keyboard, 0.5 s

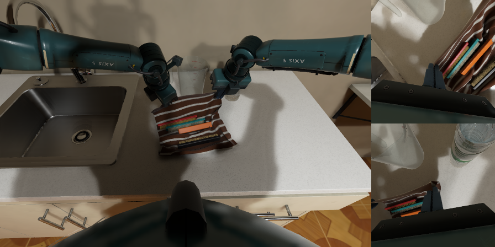R 122 398 496, -15 92 36, 98 9 17, 2. L -70 405 462, 5 94 35, 60 25 -76, 2. Base. Head 0 48. Camera 1403, 0 74 67, 100 0 0

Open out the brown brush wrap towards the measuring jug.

R> d3 f18 w14 q2 L> d2 f18 w20 k3 e2
